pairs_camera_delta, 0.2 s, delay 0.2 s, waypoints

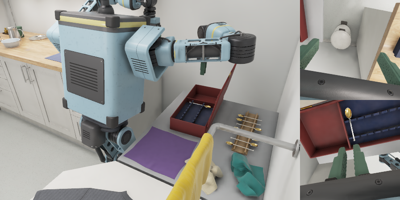R 282 -150 1211, 3 86 51, -48 46 -75, 14. L 1 -361 1339, 3 86 50, -83 -26 49, 110. Base. Camera 750, -2 -86 -50

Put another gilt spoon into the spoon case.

R: position x=+63 y=-34 z=-46 rotation rx=-0.2 ry=-0.1 rz=+0.1 grip=+9 | L: position x=+0 y=-1 z=+0
